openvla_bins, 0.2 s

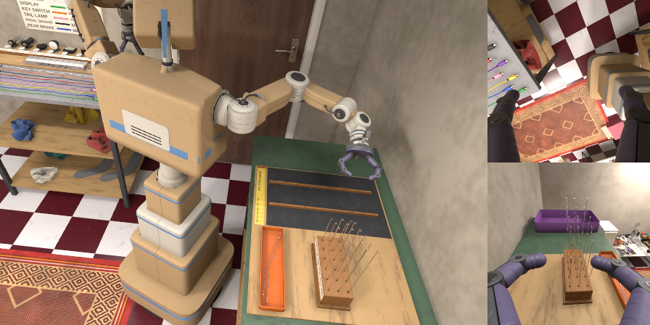R 374 50 1078, -16 81 -57, -99 -16 5, 53, tips 0 -35 133, 0 34 133. L -535 -495 1627, -9 73 68, 88 37 -29, 126, tips 0 75 146, 0 -74 147. Base. Camera 1030, 9 -73 -68

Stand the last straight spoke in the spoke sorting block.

done
